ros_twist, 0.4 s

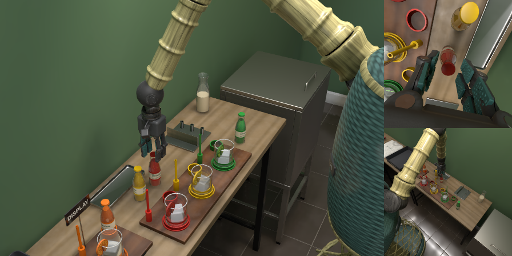R 708 -319 983, 0 0 -100, 91 -42 0, 44. Base. Camera 463 911 1946, 8 -82 -57, -100 -9 0

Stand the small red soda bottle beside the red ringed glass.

twist: {linear: {x: 0.001, y: -0.001, z: -0.028}, angular: {x: 0.00, y: 0.00, z: 0.00}}
gripper: {position: 0.044}
cmd_vel: {linear: {x: 0.000, y: 0.000}, angular: {z: 0.000}}
